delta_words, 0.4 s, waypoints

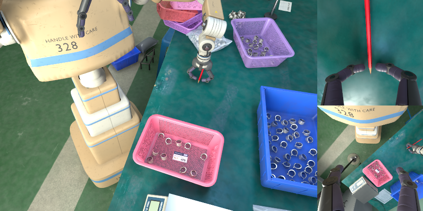R -144 370 553, 0 100 0, 87 0 50, 126, tips 0 -74 146, 0 74 147. L 197 836 769, 0 100 0, 93 0 -36, 21, tips 0 20 130, 0 -19 130. Camera 837, 0 81 59, 100 0 0

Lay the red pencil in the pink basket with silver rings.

R right 0 L down 3 near 2 tipaway 0 open 1t500500500i500500500
